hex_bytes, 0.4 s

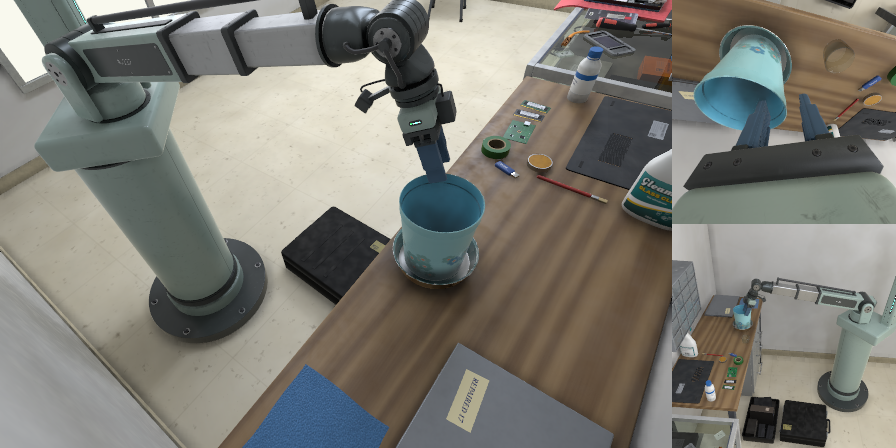R 127 438 499, 31 94 -17, 28 8 96, 42. Camera 619, -7 75 66, 100 9 0

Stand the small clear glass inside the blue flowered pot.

720A926EC7A09329832AF
